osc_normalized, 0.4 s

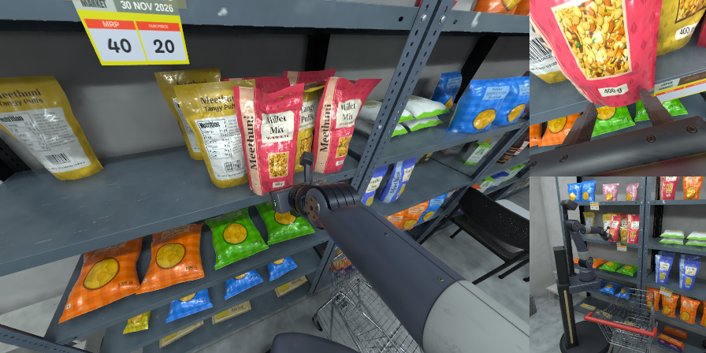R 396 218 1270, 67 47 -58, 57 -82 1, 66. Base. Head 13 38. Camera 24 174 1613, 77 18 -61, 23 -97 0

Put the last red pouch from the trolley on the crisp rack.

[0.093, 0.061, 0.000, 0.000, 0.000, 0.000, -0.19, 0.000, 0.000, 0.000, 0.000, 0.000]
